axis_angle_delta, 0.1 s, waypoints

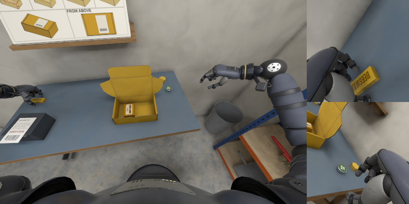R 524 -268 994, 20 37 -91, 42 80 42, 21, tips 15 22 124, 16 72 126, 6 44 75, -10 40 66, -21 39 60. L 525 701 868, 2 26 -97, -100 -2 -3, 33, tips 15 -14 125, 15 -80 126, 6 -44 74, -10 -40 67, -21 -39 59. Base. Head 0 52. Camera 126 0 1353, 62 0 -79, 0 -100 0

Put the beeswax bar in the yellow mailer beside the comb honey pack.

right position: 0.0 0.0 0.0; rotation: -0.13 -0.26 -0.96 0.5; gripper: 2.2; thumb: 0.0 0.0 0.0; index: 0.0 0.1 -0.1; middle: 0.0 0.0 0.0; ring: 0.0 0.0 -0.2; little: 0.0 0.0 0.0
left position: -0.1 0.0 0.0; gripper: 1.7; thumb: 0.0 -1.1 0.0; index: 0.0 1.2 0.0; middle: 0.0 0.0 0.0; ring: 0.0 0.0 0.0; little: 0.1 0.0 -0.1
base: 0.1 0.0 -0.1
head: 0.9 -0.3
